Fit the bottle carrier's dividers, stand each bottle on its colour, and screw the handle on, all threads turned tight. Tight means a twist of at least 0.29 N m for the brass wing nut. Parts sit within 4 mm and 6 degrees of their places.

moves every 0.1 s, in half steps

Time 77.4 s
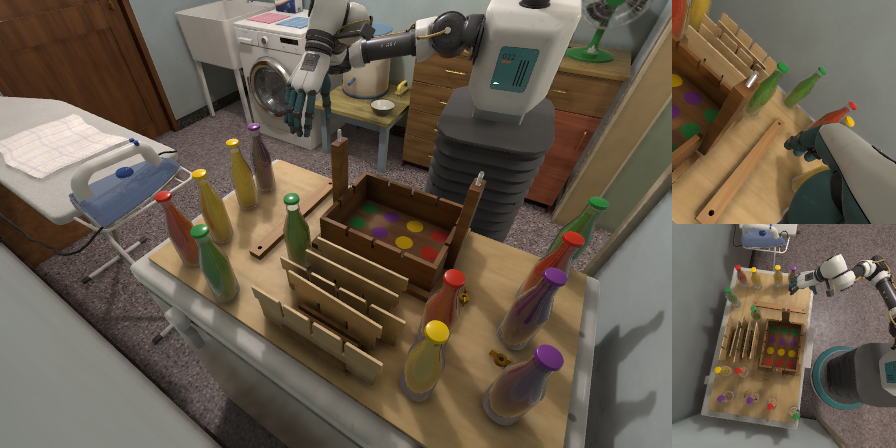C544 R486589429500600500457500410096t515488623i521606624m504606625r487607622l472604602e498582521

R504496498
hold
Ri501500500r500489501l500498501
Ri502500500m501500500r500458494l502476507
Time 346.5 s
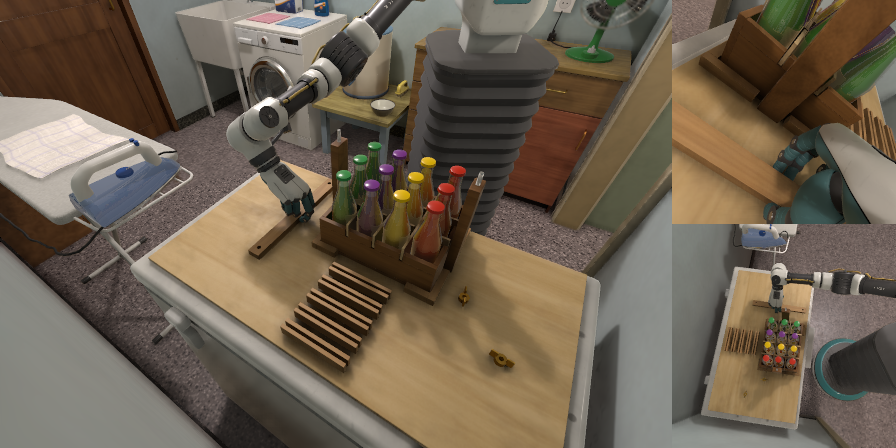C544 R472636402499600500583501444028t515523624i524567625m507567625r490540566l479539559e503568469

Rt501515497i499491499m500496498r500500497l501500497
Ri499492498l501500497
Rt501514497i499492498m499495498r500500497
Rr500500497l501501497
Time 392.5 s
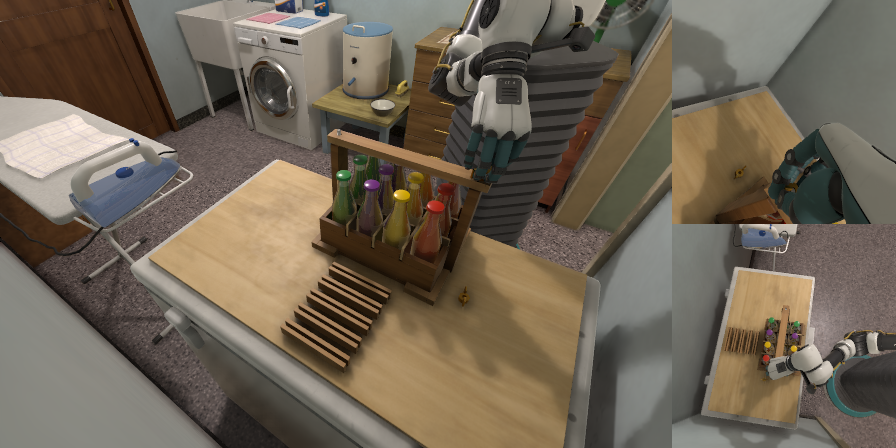C544 R561578362500600500488500401000t509539623i521539618m505565625r487565622l472556610e568576452

R499496507500474500500t501491500i500508502m500507500r500506500l500509500
R499496507500470500500t504485501i501521505m500514500r500510500l500512500
R499494507500470500500t505487502i501527506m499513500r500504499l500509500
R497496504500480500500t504491501i501528505m499505500r500500499l500509500
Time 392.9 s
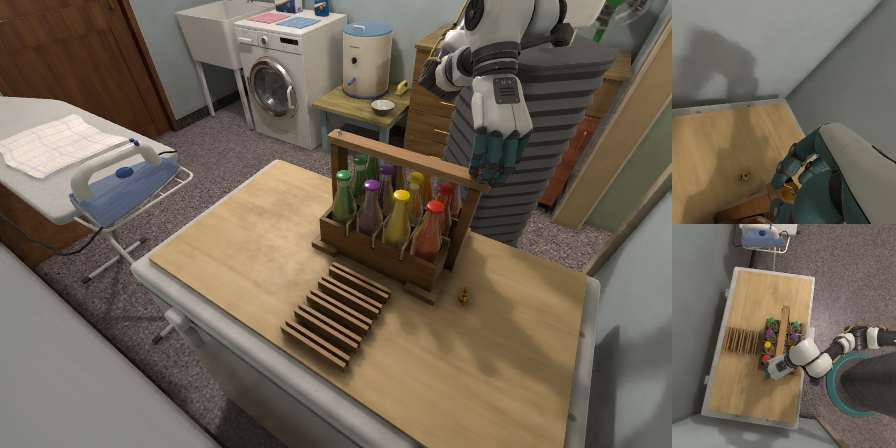C544 R561578363500600500508500400024t512527624i521555622m505578625r487574622l472568610e563573454

Rt503496501i499527503m499496500
R503496501i499508501m499491500
Ri500498501m499491500
Ri500493500m500491499
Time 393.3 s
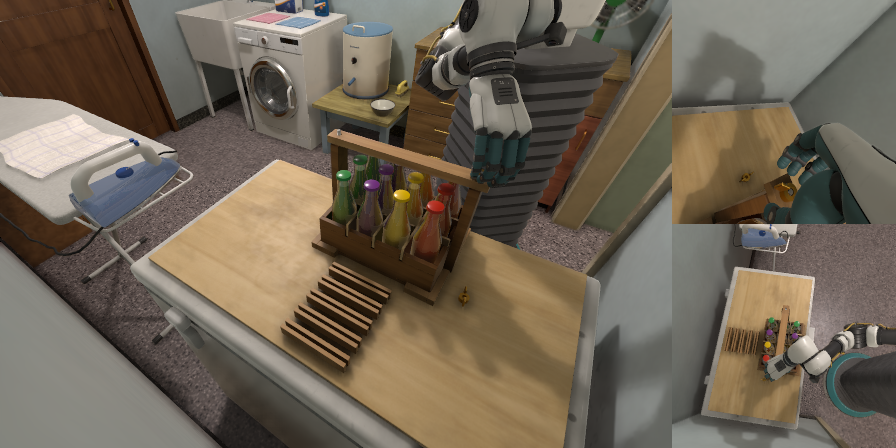C544 R561578363500600500512500401038t514523624i521575625m504576626r487571621l472573610e562573454

Rm500490499
hold
Rm500500499
R503494501t501502500m500499500r500493500l500494499
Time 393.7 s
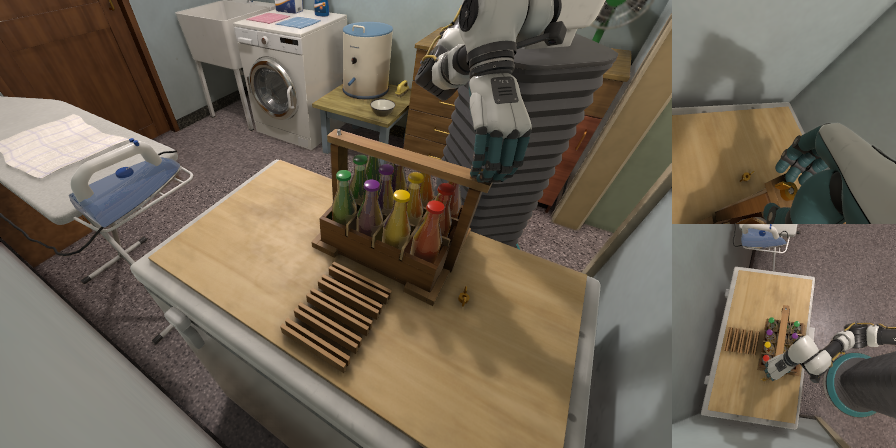C544 R561578364500600500512500401031t515523624i521571625m504568625r487571621l472573610e561573454

R503484501t501506499i500497500l500493499
R501474502500496500500t501511498i500495499m500498500r500499500l500499500
R501464502500490500500t500501500i500499500m500502500
R499470503500484500500t500497501m500502500
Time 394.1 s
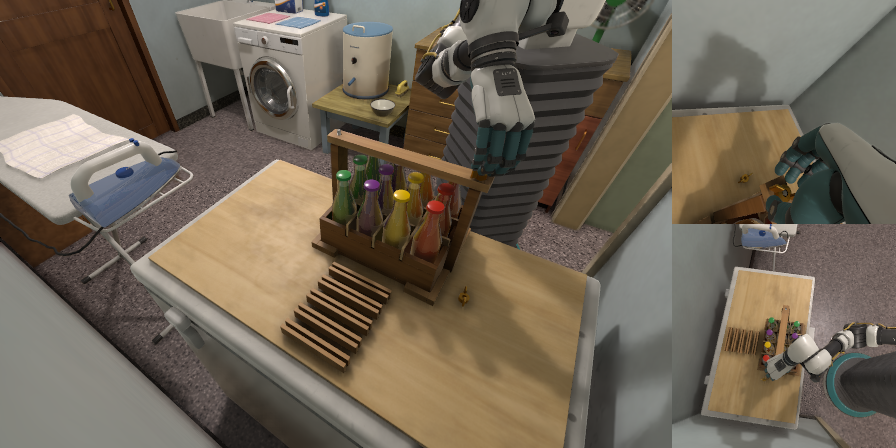C544 R561575363500600500513500401022t516530623i521567625m504567625r487567622l472569609e561571452

R500494500500482500500
R498520501500484500500
R501528502500490500500t500499500
R502522504
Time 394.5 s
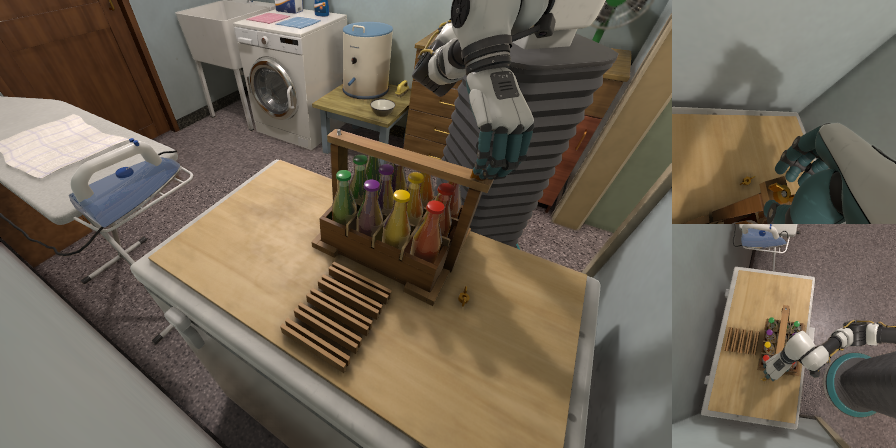C544 R560576363500600500525500403028t515525625i521569625m504569625r487569622l472571610e559570453

R504510503
hold
R503496501500498500500
Rt500506500i500496500m500495500r500495500l500494500
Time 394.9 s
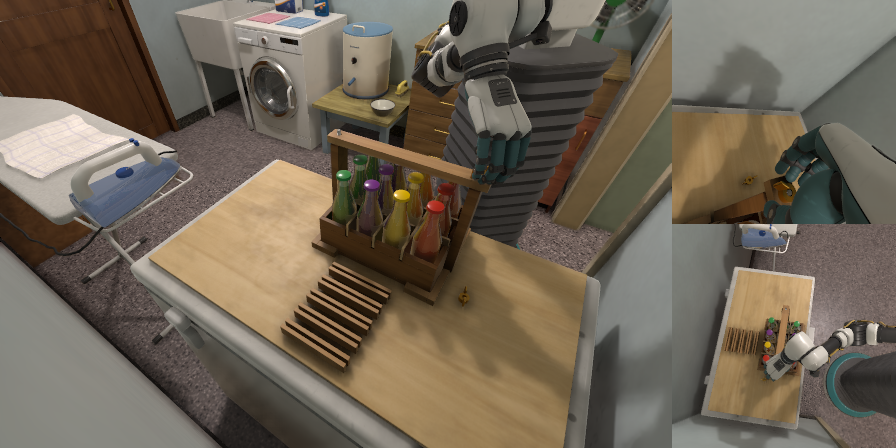C544 R560578363500600500526500403029t515525625i521569625m504569625r487569622l472571610e559571454

hold
Ri500496500m500495500r500495500
R502496504t500505500i500495500m500495500r500495500l501494500
Rt500505500m500495500r500495500l501494500
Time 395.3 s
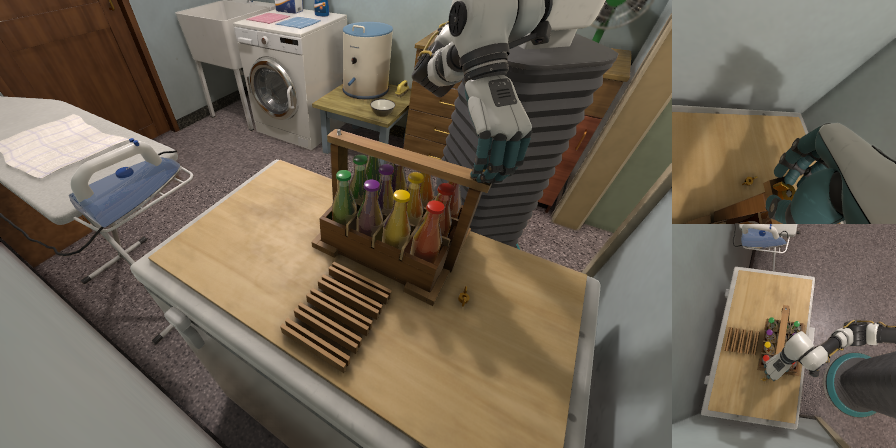C544 R560578363500600500526500403018t515531625i521564625m504564626r487563622l472564610e559570454

Ri500495500m500499500r500495500l500494500
Rt500505500i500495500m500500499r500495500l500494500
Rt500505500i500495500r500495500l500494500
Rt499505500i500495500r500495500l500494500
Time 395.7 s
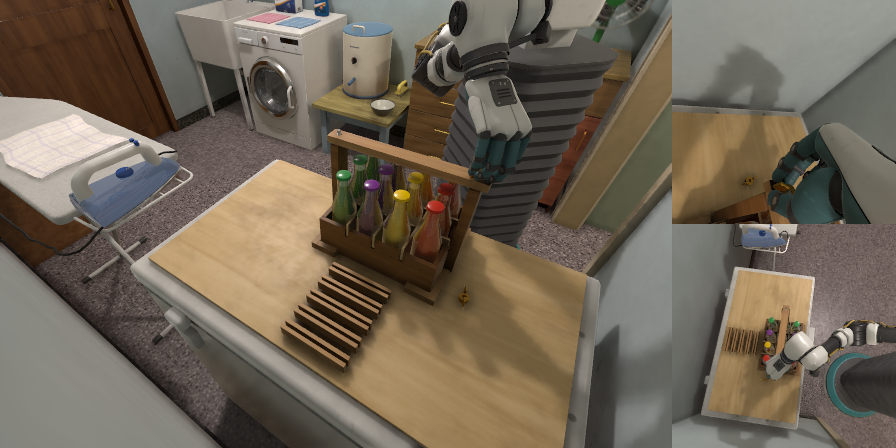C544 R560578363500600500526500403009t516537625i521558625m504564625r487557622l472557610e559570454

Rt499505500i500495500r500495500
Rt500505500r500500499
Rt501511496i500494498m500496499r501498499l500503499
Rt504527486i499486493m501492497r501497498
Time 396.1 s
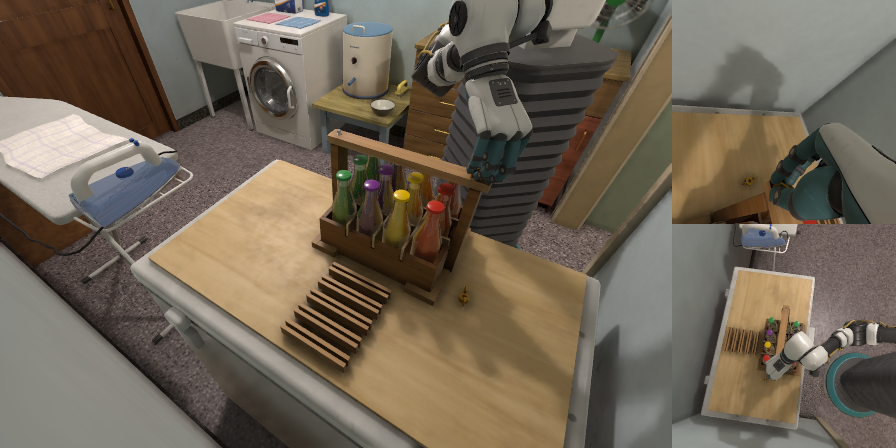C544 R560578363500600500526500404004t515541625i521556626m504564625r487557622l472553609e559570454

Rt506539475i499478488m501488495r501493497
hold
Rt506538476i499477489m500488495
Ri500482491m500487495
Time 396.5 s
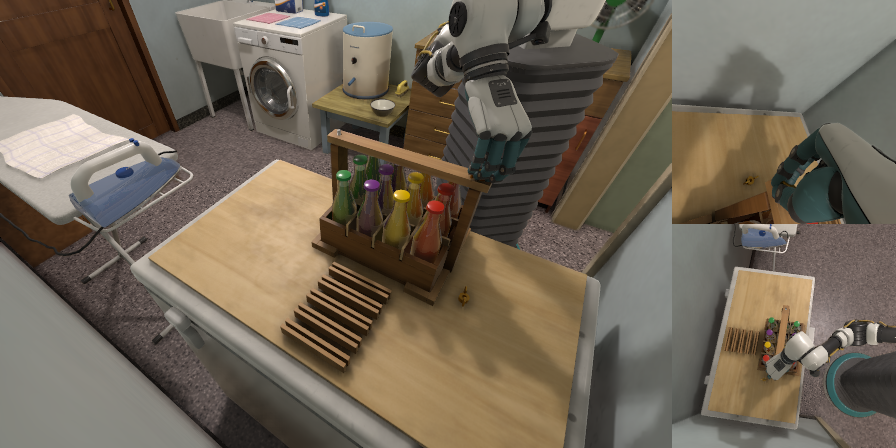C544 R560578363500600500527500404000t514544623i520551624m504563625r487556622l472556609e559571454

Rt507536477r501492497
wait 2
R500494500500504500500
R500494500500508500500
R500494500500514500500
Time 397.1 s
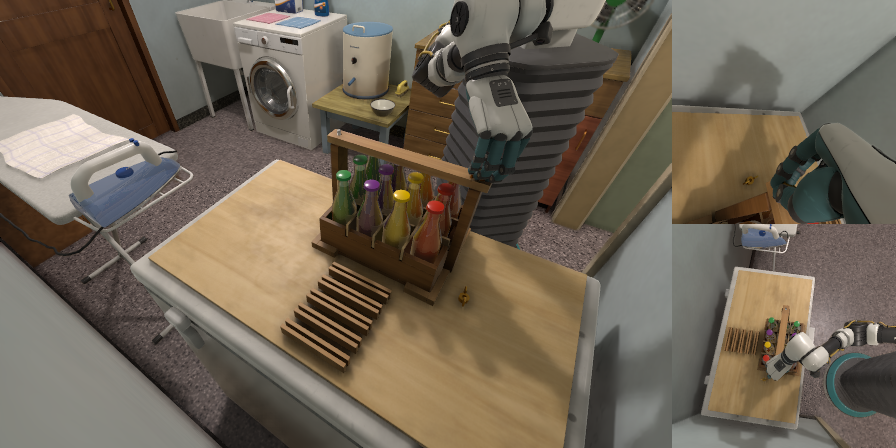C544 R561578363500600500524500403000t513544623i520550624m503563625r486557622l472556609e559571454

R499494498500522500500
R499494498500530500500
R499494498500538500500t510537477r503490496
R501494497499542498500
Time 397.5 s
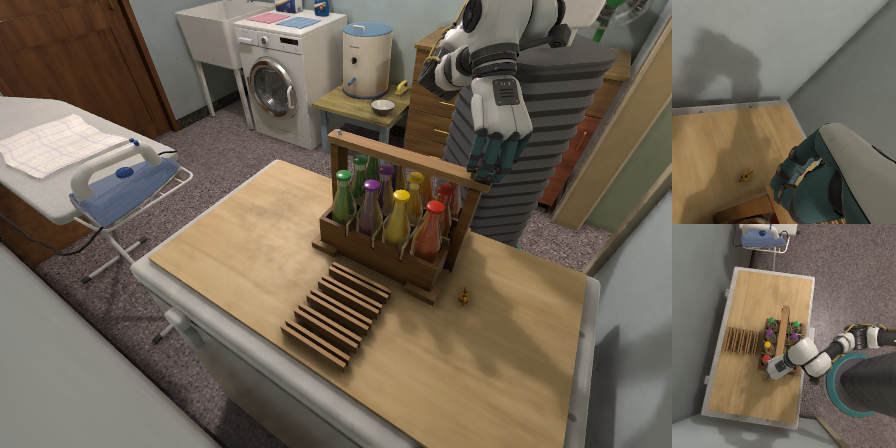C544 R561578363500600500505500400000t511542623i520549623m504563625r486560623l472556609e563573453

R501494497499544498500
R501494497500542500500t513539476i499486492
R500494496502544499500
R500496496502544499500t515540476i500498499r502484493
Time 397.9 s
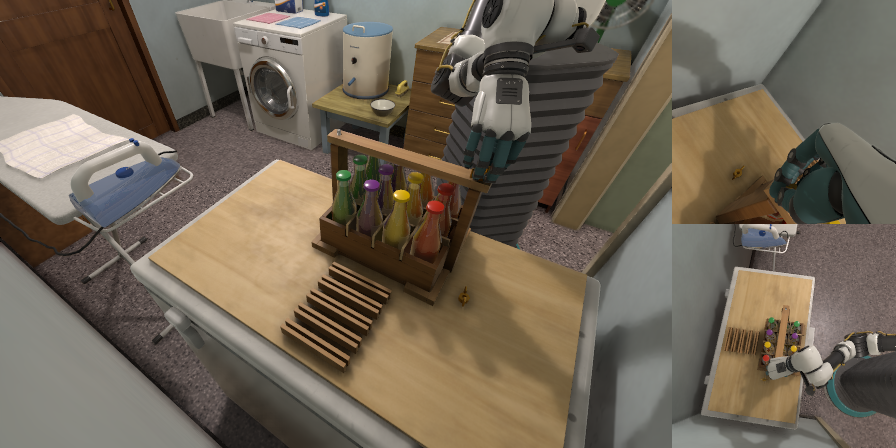C544 R561578362500600500478500402000t510541623i520540619m505564626r488563624l472556609e570576451

R501496497500544500500i500501500m500485493
R501496497500542500500t516540476i499495497m500486494r501485494
R501496497500540500500
R499496498500536500500t518540476r500484494
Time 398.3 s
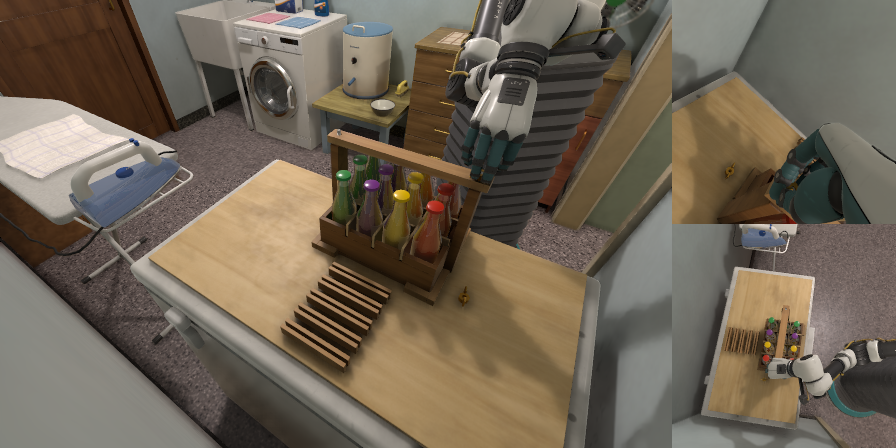C544 R562578361500600499455499411000t507540623i520538618m505565626r488567624l472556609e578577447

R499496498500528500500t520541475r500484493
R498496501502522499500
Rt522541475i500498499r500484494
R499496503t523541475r500485494
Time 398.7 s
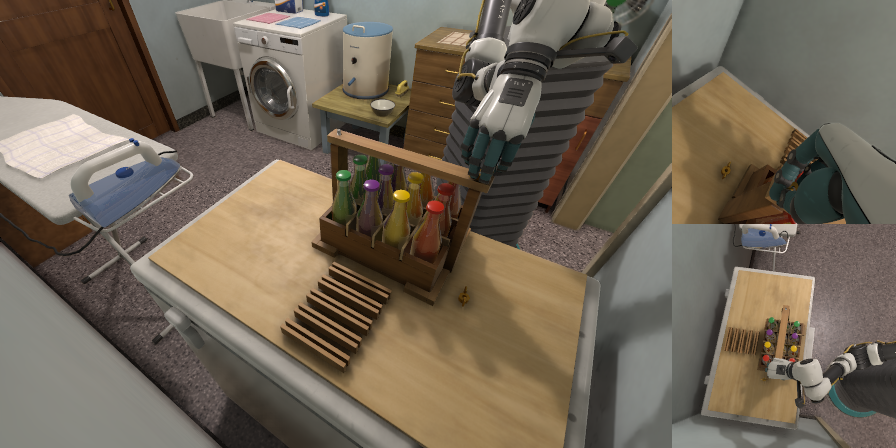C544 R562578361500600500447500415000t507540623i520538618m505565626r488568623l472556609e582577446

hold
hold
R500496504500496500500t517529487m499490497r500491497
R498496505500484500500t504507498i500499499m500498499r500498500
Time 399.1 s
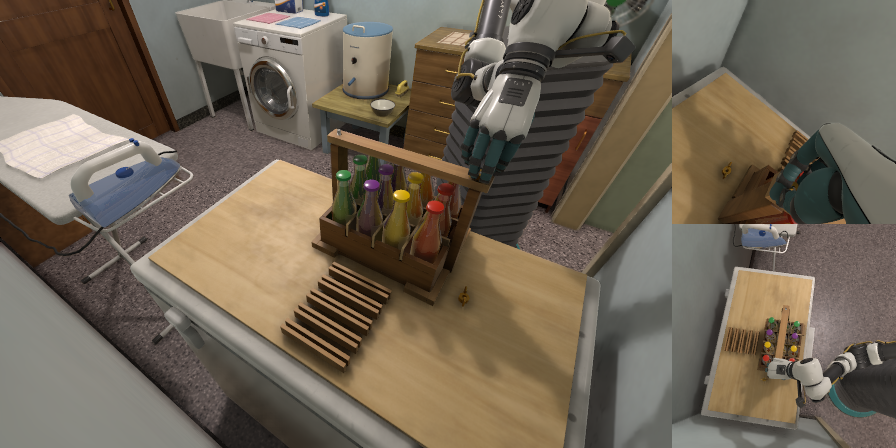C544 R562578361500600500450500413000t507540623i519538618m505565626r488568622l472556609e581577446

R499496507500478500500t500498500i500502500m500501500r500502500l500502500
R499496507500476500500t500496500i500504501m500504500r500504500l500504500
R497496508500472500500t501491500i499510502m500507500r500507500l500507500
R497496508500470500500t505483500i499525506m500514499r500511499l500514500
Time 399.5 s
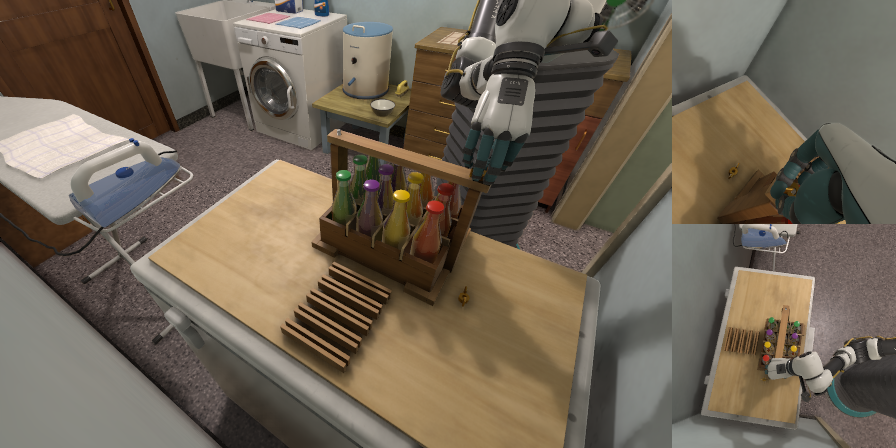C544 R562578362500600500468500405006t507534623i520540617m505570626r488573623l472561609e576577449

R497496508500478500500t507486501i500535508m499511500r500505499
Rt506491501i500538508m499504500r500498499l500509500
Ri503531503m499496500r500494500
Rt502500500i502504501m500492500r500495500
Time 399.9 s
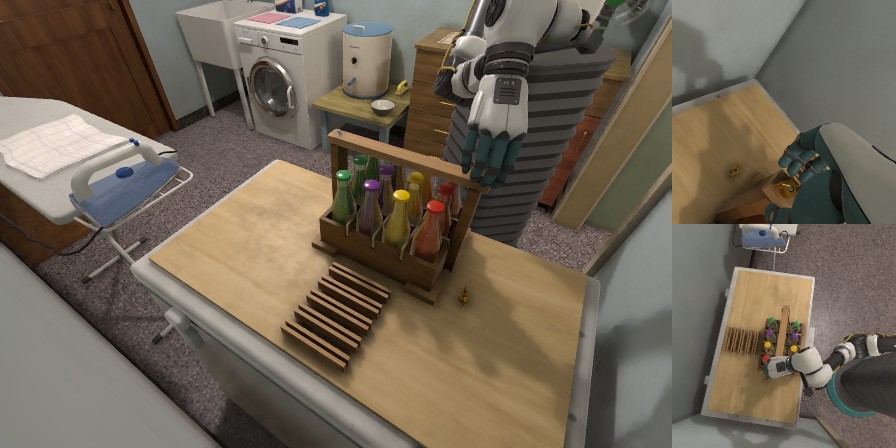C544 R560578362500600500475500403041t513523624i520581625m504576625r488573622l472572609e572576450

Ri501493501l501501500
Ri500489501m500496500r500499500
Rt501500500m500496499
R504488503m500495499
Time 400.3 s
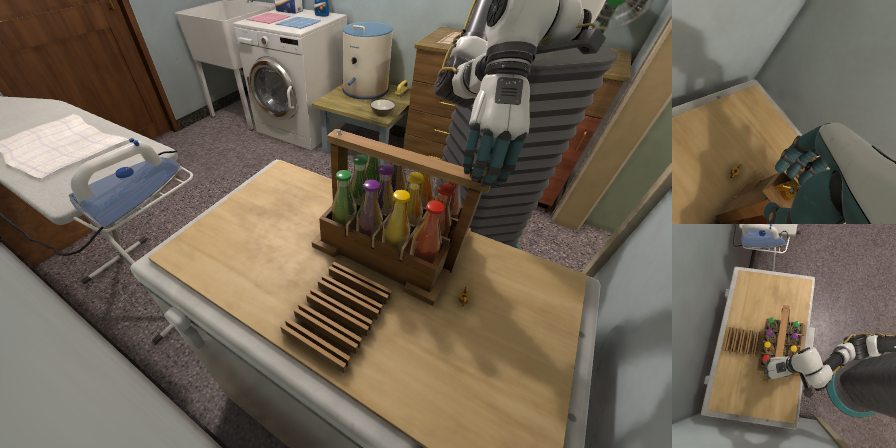C544 R561578362500600500475500403034t515523624i521571626m504574626r488571622l473573609e572576450

R502476504m500494498
R501456511498502501500m500496499
R497438521495508503500m500501500
R494438543491516504500t500488500i500512499m500514500r500512500l500512500
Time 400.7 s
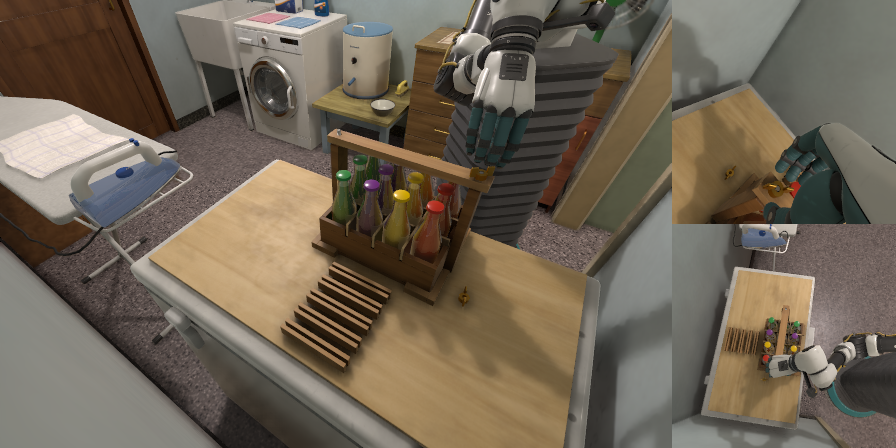C544 R561569365499600498471497404032t515523624i521571626m504570625r488571622l473573609e571574448

R488452572487526506500t500481500i500518499m500519500r500515500l500519500
R484476594486532507500i500517500m500517500r500515500
R488502601486536504500i500509500r500510500
R490526602490538502500
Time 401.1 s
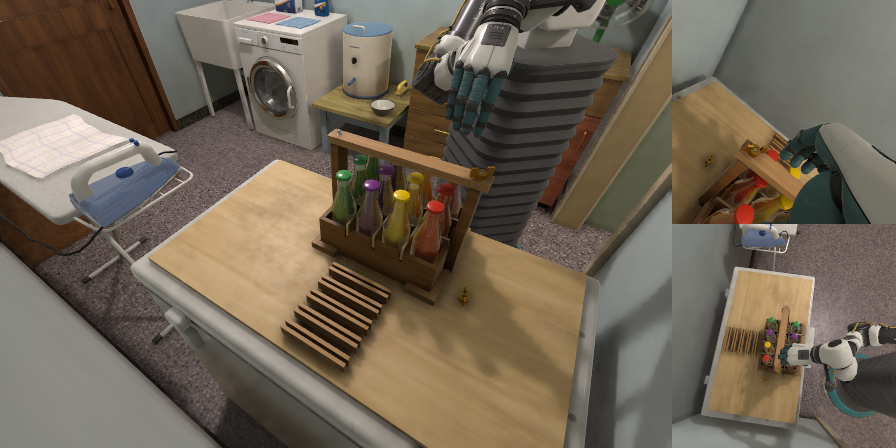C544 R557566382494599488450487414069t515505624i521589625m504588625r487589622l473592608e562579460

R494548600494540501500
R498560594496540500500m500501500
R499570591496540497500
R501574590498538496500
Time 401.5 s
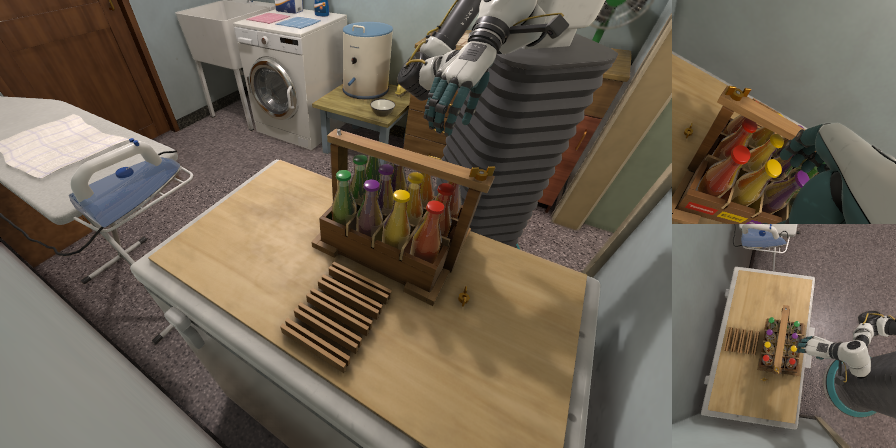C544 R556579402491599486428484432070t515504624i521589625m504589625r487590622l473592608e556585481

R498576589501538497500
R499576587503538496500
R499578587504540494500
R496574581507538492500
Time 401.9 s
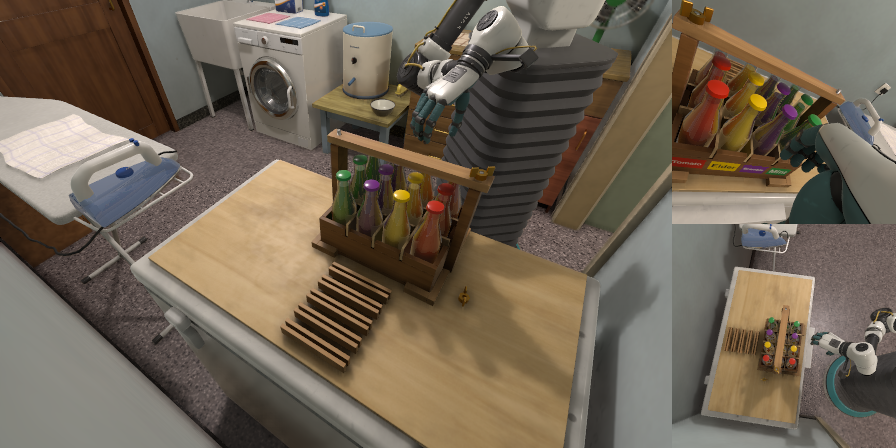C544 R555595420492599490412488454070t515504624i521589625m504589625r487590622l473592608e559590500

R495572578513536490500
R493564570512534488500
R493554556510532489500
R496536537507526492500
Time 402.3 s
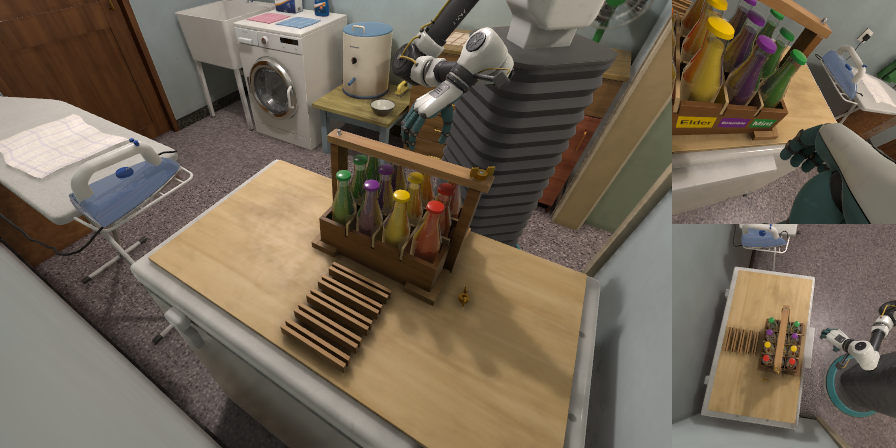C544 R553608434498600498403498475070t515504624i521589625m504589625r487590622l473592608e556588512

R500520518505514496500
hold
hold
R505496496500500500500
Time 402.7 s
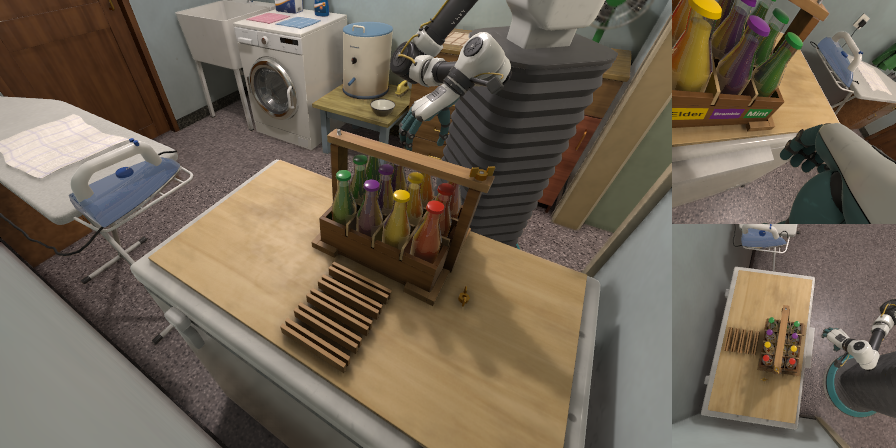C544 R553610435499600499402499479070t515504624i521589625m504589625r487590622l473592608e555587514

hold
R504498498
hold
B501500506
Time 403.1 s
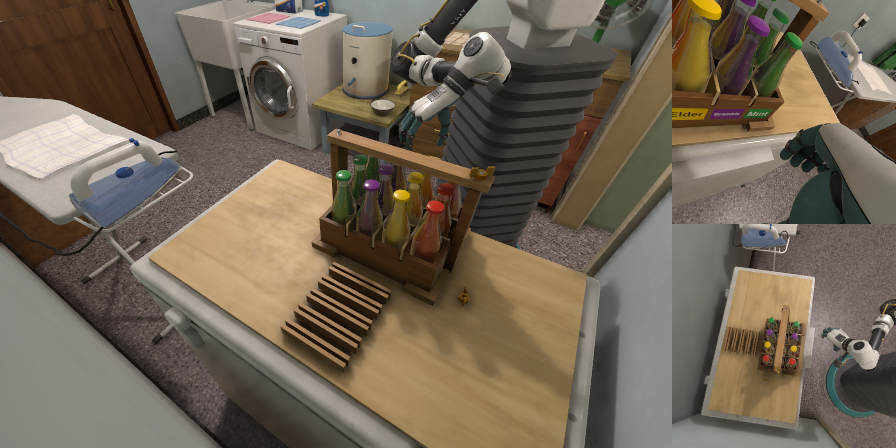C544 R553610435499600499402499479070t515504624i521589625m504589625r487590622l473592608e555587514

B502499517
B504497531
B507496542
B509496553
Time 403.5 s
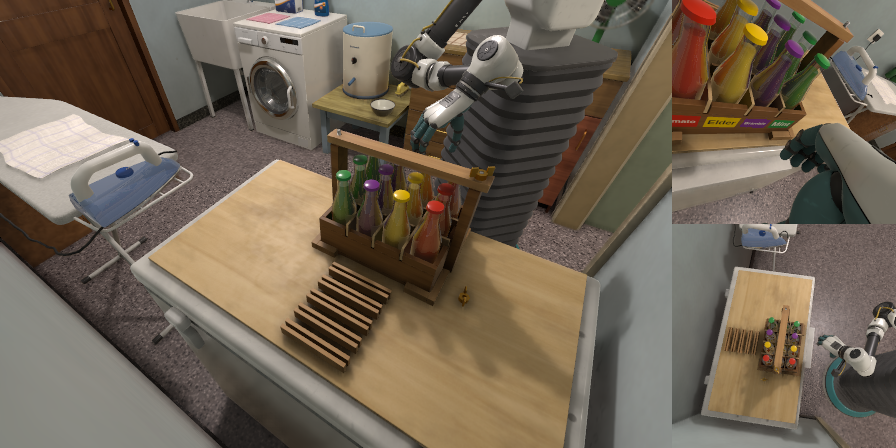C544 R560609424500600499405499469070t515504624i521589625m504589625r487590622l473592608e554587504

B510496561
B511495569
B511494574
B512494576
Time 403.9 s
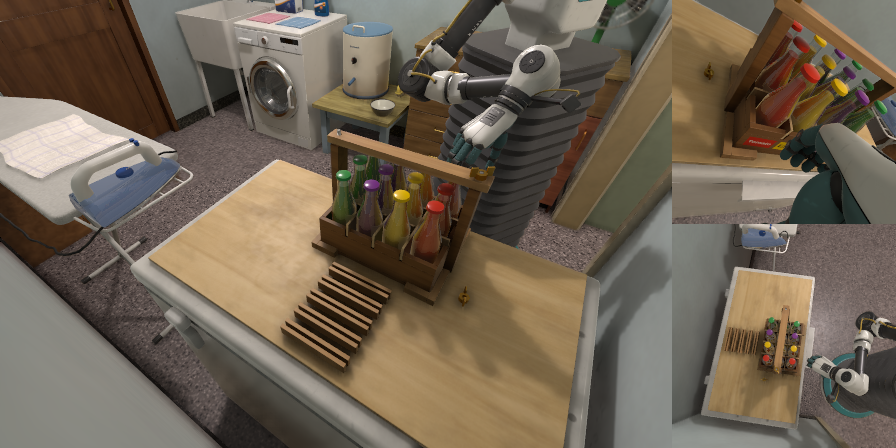C544 R576609405500600499412499453070t515504624i521589625m504589625r487590622l473592608e556587481

B512495576
B512495577
B511495573
B511495569
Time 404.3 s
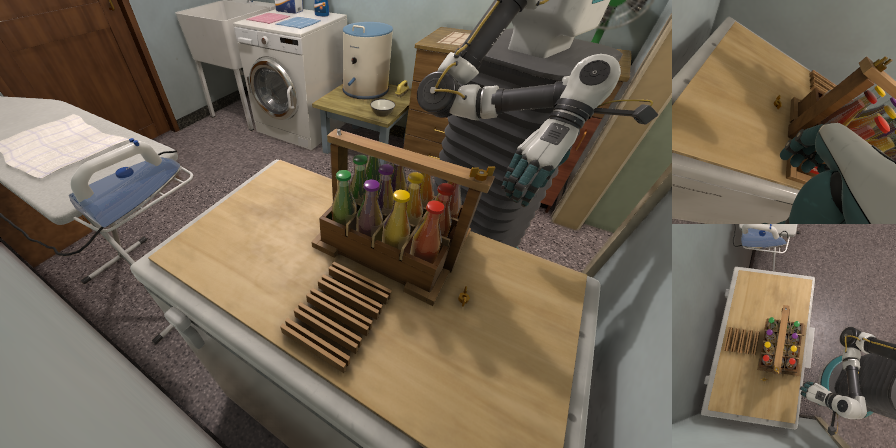C544 R603609384500600499427499432070t515504624i521589625m504589625r487590622l473592608e564587456

B510495560
B508496551
B506497541
B504498529
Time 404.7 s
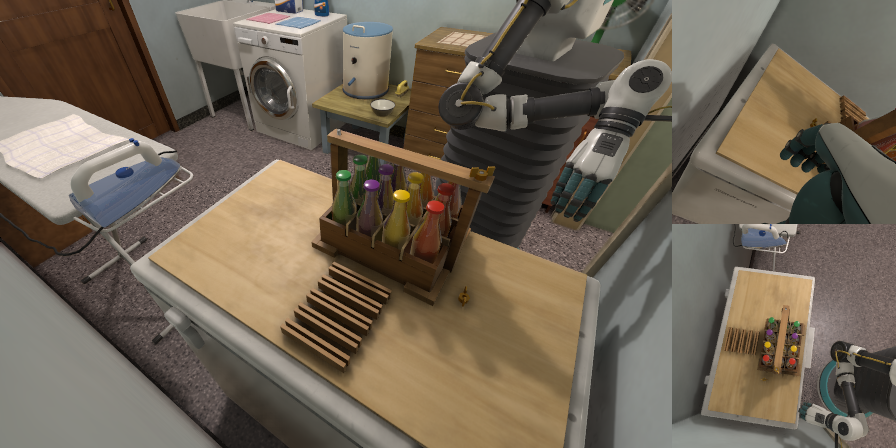C544 R621610375500600499437499422070t515504624i521589625m504589625r487590622l473592608e572587439

B502499517
hold
hold
hold
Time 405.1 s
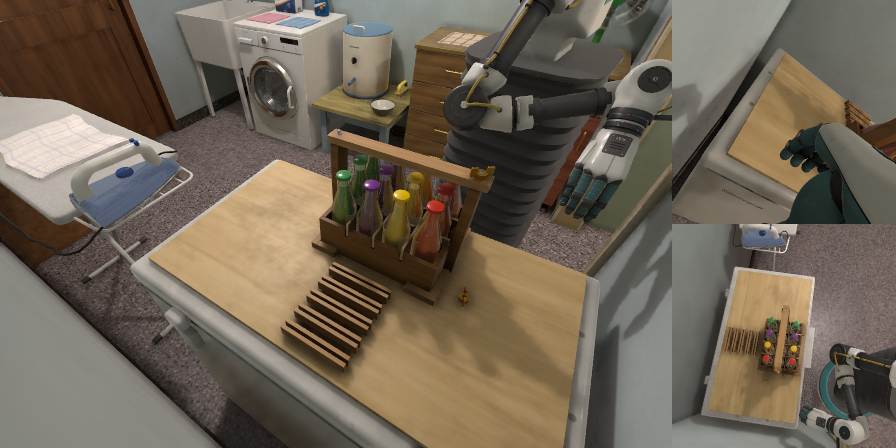C544 R623609375500600499439499421070t515504624i521589625m504589625r487590622l473592608e574587436

hold
hold
R499508494499502498500
R492518484497506499500
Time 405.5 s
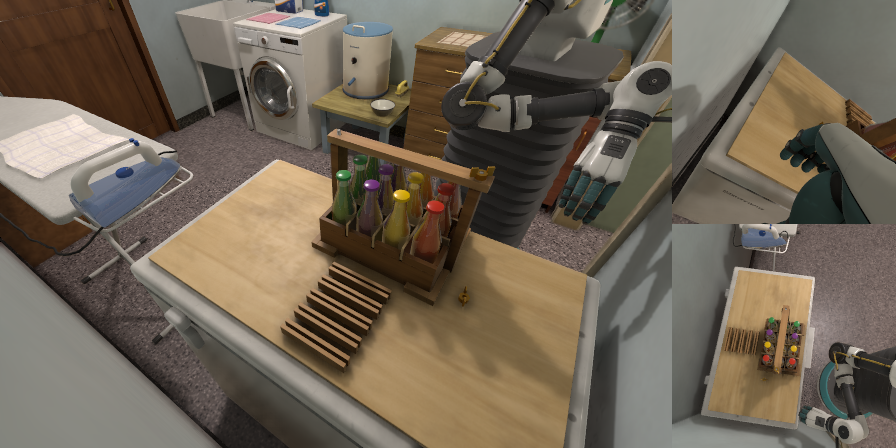C544 R622611374501600499438499422070t515504624i521589625m504589625r487590622l473592608e573586436

R483536468495516498500
R475550456491524495500
R466552447491530495500
R458546444491534495500
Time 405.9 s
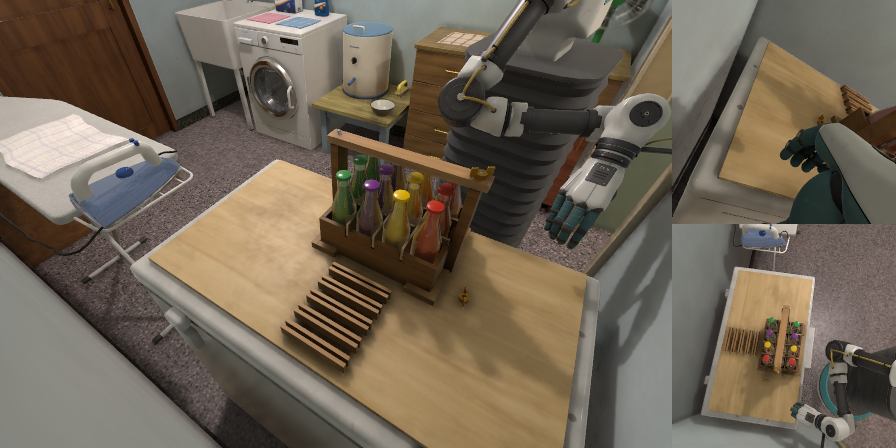C544 R616621364503600493425498434070t515504624i521589625m504589625r487590622l473592608e569582433

R453534447490538498500
R451522452492538502500
R450510455495538503500
R448502456495540503500
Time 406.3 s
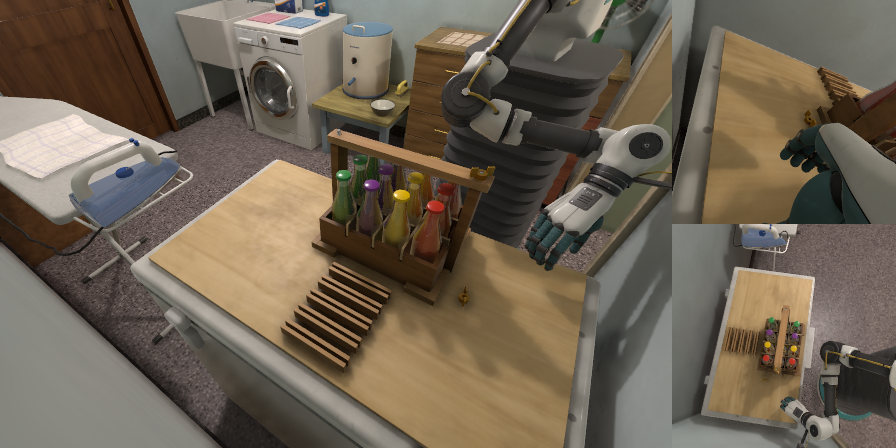C544 R605625354500599488410495457070t515504624i521589625m504589625r487590622l473592608e568577426

R447496458497538504500
R446494459497538504500
R444492460498538505500
R445492464500538504500
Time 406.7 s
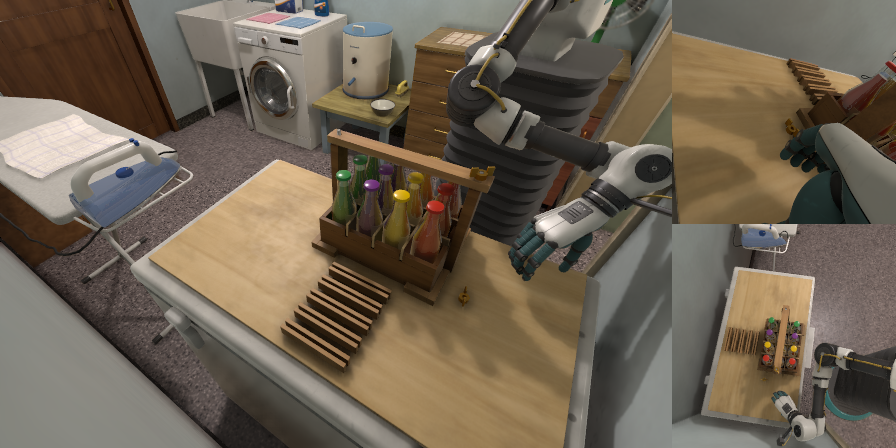C544 R593625345494599487402492483070t515504624i521589625m504589625r487590622l473592608e568571418

R447492467501538502500
R446494470503540501500
R446494475503538501500
R448496478504538498500
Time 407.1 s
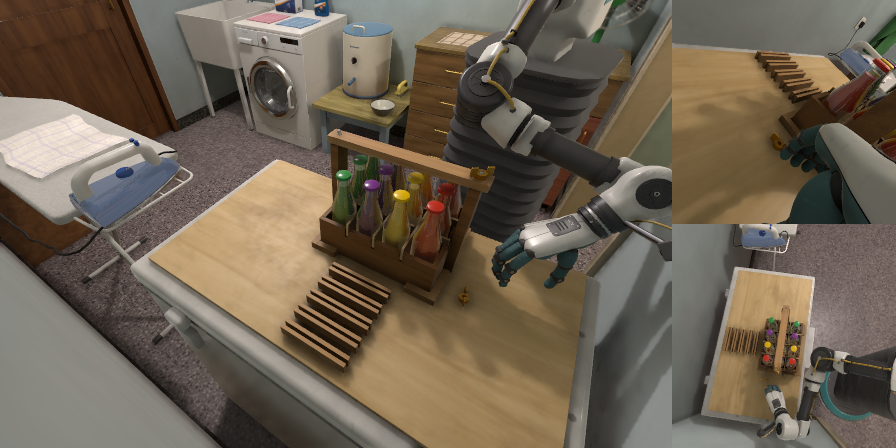C544 R582624339491599491401492510070t515504624i521589625m504589625r487590622l473592608e570568411

R448496484505538496500
R450498488506538493500
R450500493506536493500
R452504496505536491500
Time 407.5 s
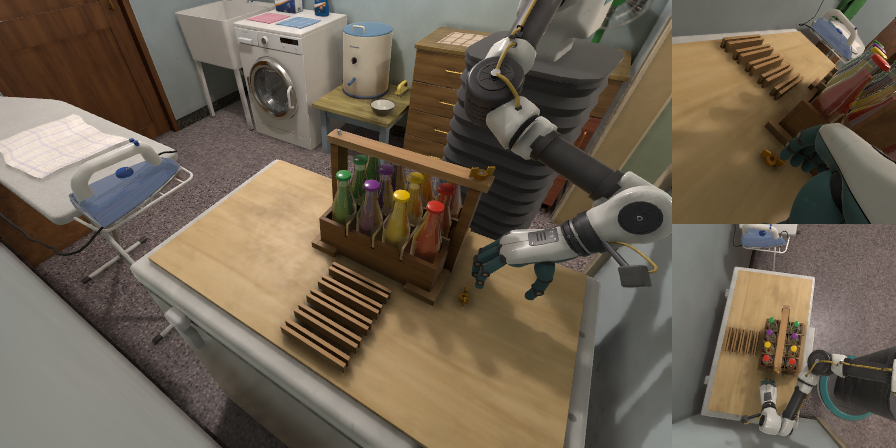C544 R571625337495600497407496536070t515504624i521589625m504589625r487590622l473592608e572564406

R455506499505534491500
R462506498503530492500
R473510499502522495500
R483510501501512497500
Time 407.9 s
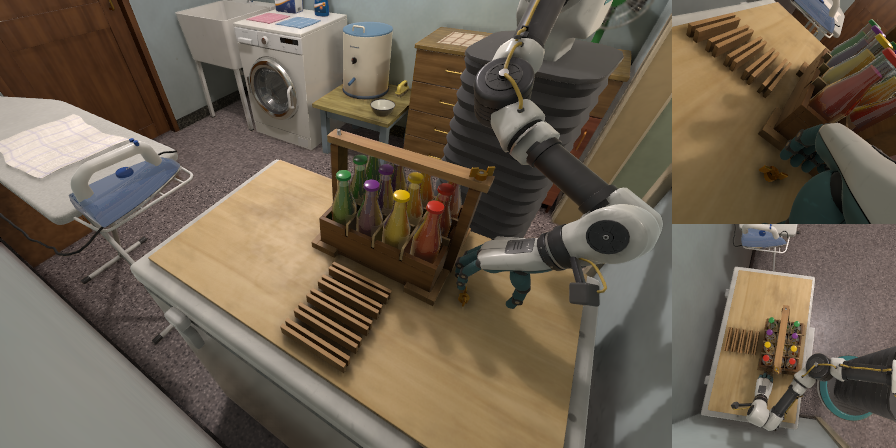C544 R564628336500600500415500553070t515504624i521589625m504589625r487590622l473592608e576564402

R493504503502506499500
R500498504500502500500
hold
R502496504
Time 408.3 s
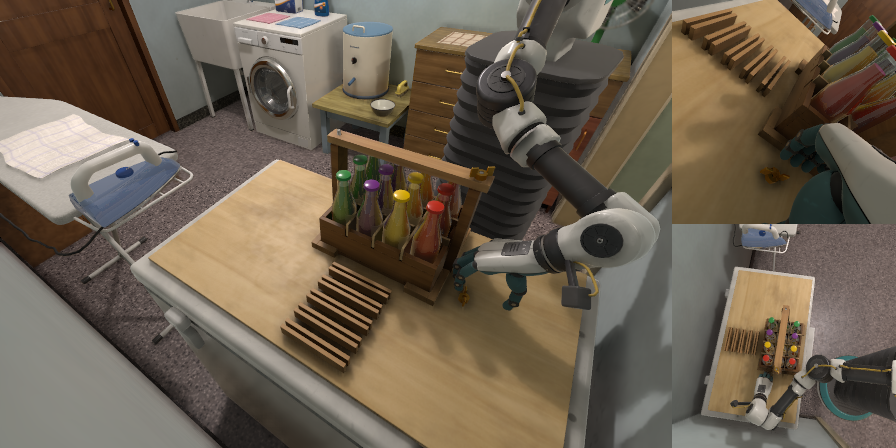C544 R563629336500600500416500555070t515504624i521589625m504589625r487590622l473592608e577564402

hold
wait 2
R501506506
R502516508
R504524509
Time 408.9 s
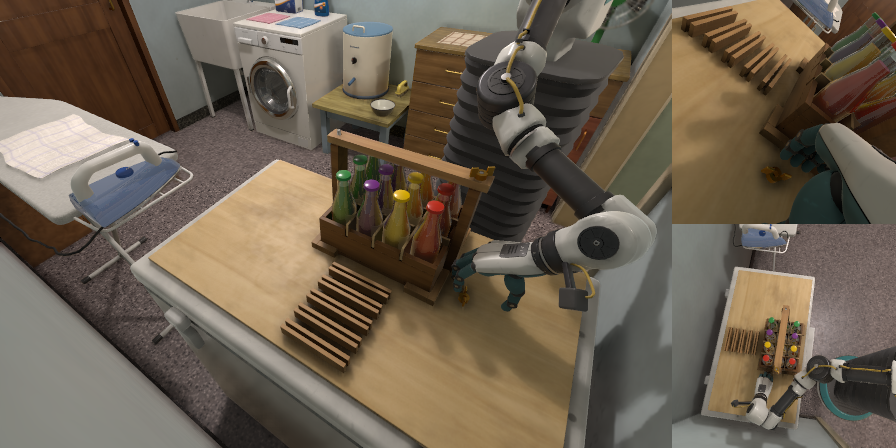C544 R563631336500600500416500555070t515504624i521589625m504589625r487590622l473592608e578566402

R509522505
R515514504
R521502501t500507500i500494500m500494500r500495500l500493501
R513498500t500513500i500488500m500488500r500489500l500485501
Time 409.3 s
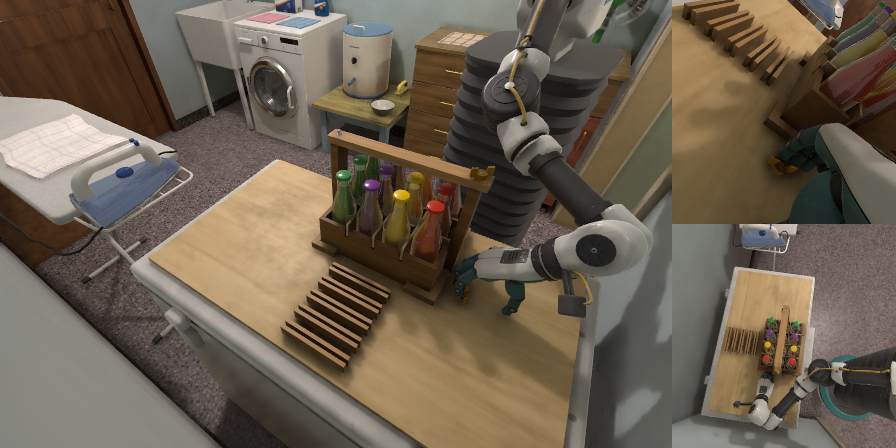C544 R566634337500600500416500555068t515505624i521588625m504589625r487589622l473590609e581569403

R506496499t500513500i500488500m500488500r500489500
R499496498t500512500i500488500m500488500r500488500l500489500
Rt500510500i500489500m500489500r500488500l500496500
R500498500i500495500m500495500r500494500l500495500
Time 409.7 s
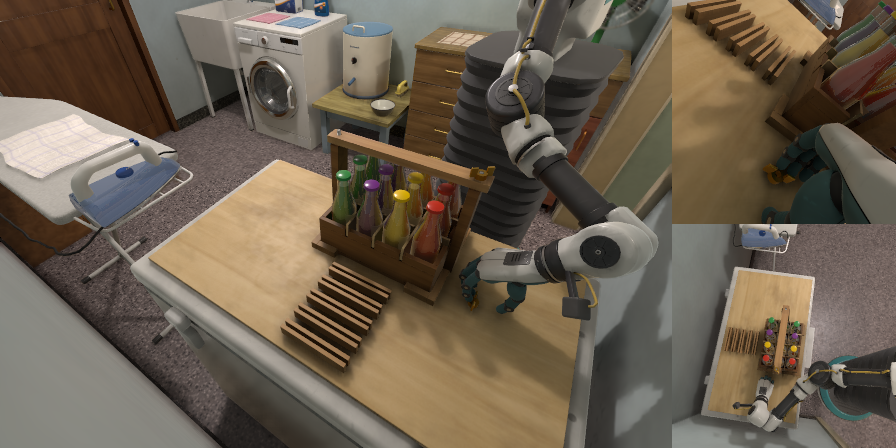C544 R566634336500600500416500555041t515519624i521575625m504575625r487577622l473575609e583569402

Rt500502500i500496500m500496500r500495500
R499496503t500498500i500499500m500499500
R499496503t500505499i500495499m500497500
R498498501t501514497i500492498m500496499
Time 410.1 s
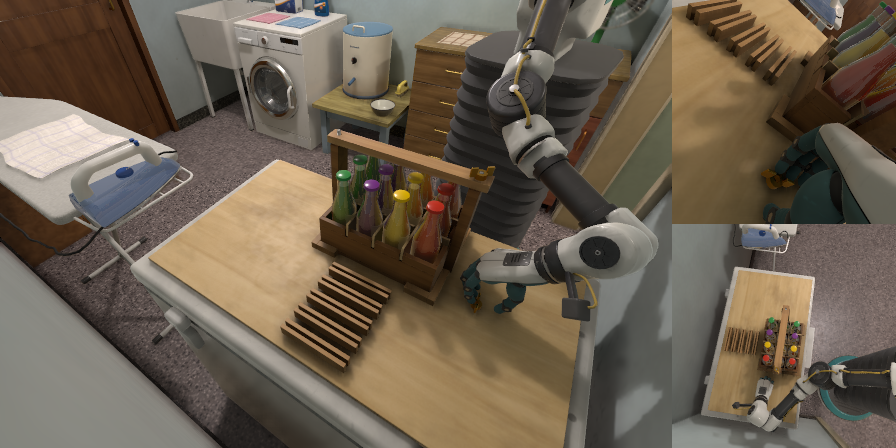C544 R566635335500600500416500555032t515523624i521569625m504569625r488570622l473572609e584569402

R500498500t502521494i500489497m500494498
Rt501515496i500493498
Rt499491503i500506502m500503501
R501496502
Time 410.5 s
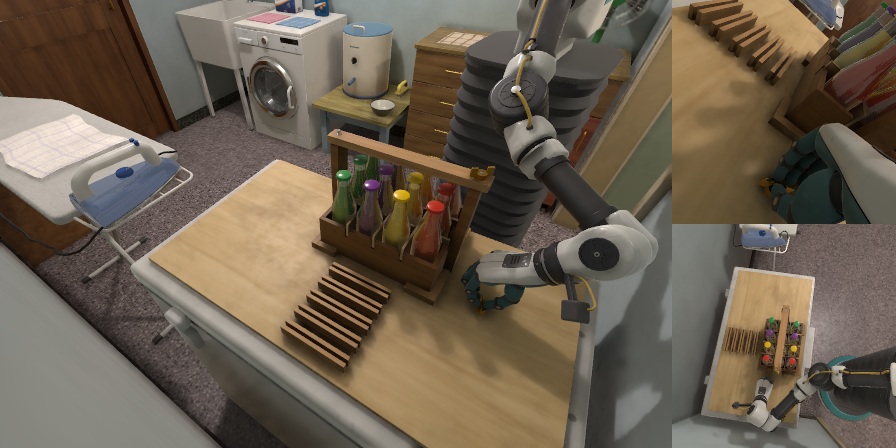C544 R566635335500600500416500555008t516539621i521561623m504565624r488570622l473572609e585570401

hold
Rt500494501
hold
hold
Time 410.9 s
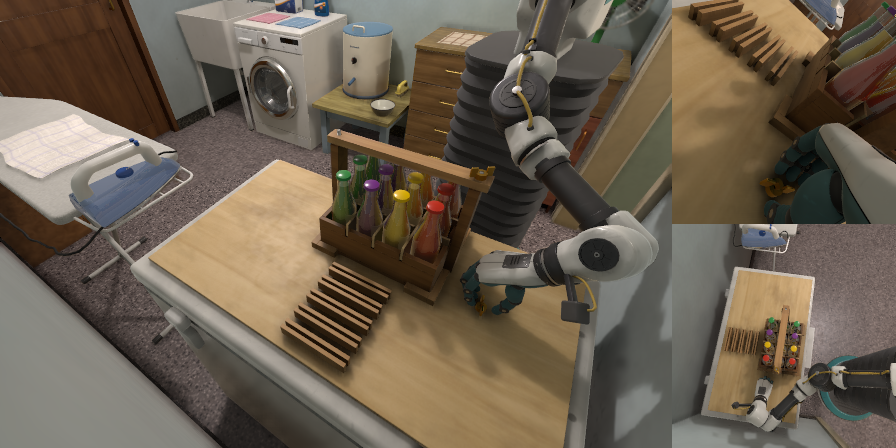C544 R565635335500600500416500555029t515525625i521568626m504569625r488570622l473572609e585570401

R498494514
R494494525
R488496541
R484496552
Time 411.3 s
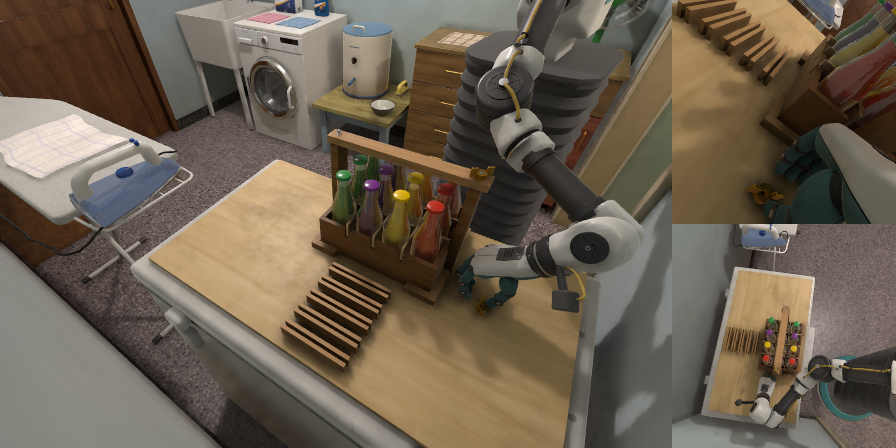C544 R564635340500600500416500555029t515525625i521569626m504569625r488570622l473572609e578568404

R483496559
R485494558
R482496561r499504500
R477498564r499508500
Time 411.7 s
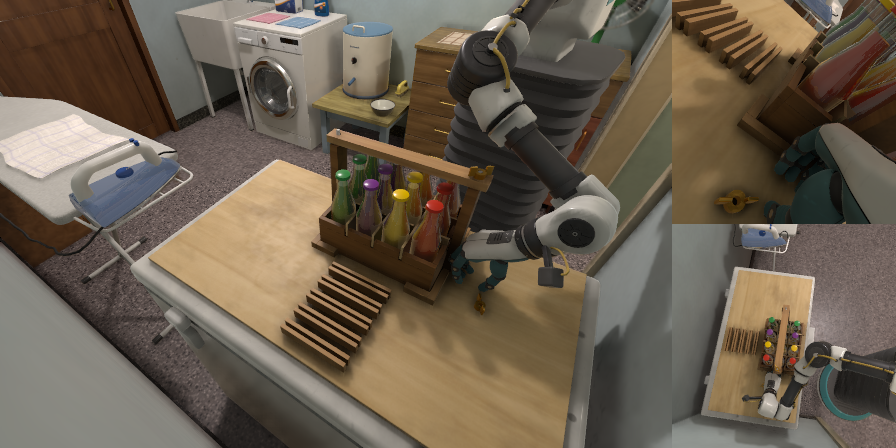C544 R563635348499600499415499553028t515525625i521569626m505568625r489556620l473572609e563554407

R472500568r498516502
R477500564r497519502
R485500547r497521502
R491500528r496521502
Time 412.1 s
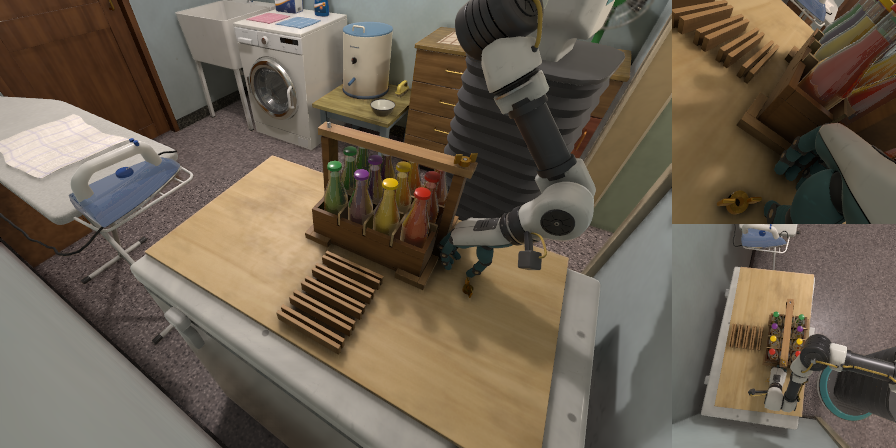C544 R560635357499600501416499554029t515525625i521569626m505570625r489561620l473572609e562531399

Rm499500500
Rr496520501
Rm498499500r496520501
Rm498498500r496520500
